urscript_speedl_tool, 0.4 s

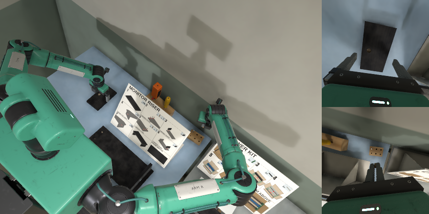R 392 1141 552, 5 99 15, 96 -1 -27, 6. L -188 1321 805, 1 100 0, 81 -1 -59, 110. Base. Camera 1378, 12 86 49, 99 -14 0

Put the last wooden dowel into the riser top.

speedl(in_tool([-0.225, -0.070, -0.036, 0.00, 0.00, 0.00]), a=5) # right
rq_move(254) # right
speedl(in_tool([-0.001, 0.000, -0.001, 0.00, 0.00, 0.00]), a=5) # left
rq_move(1) # left
set_base([0.000, 0.000, 0.000])
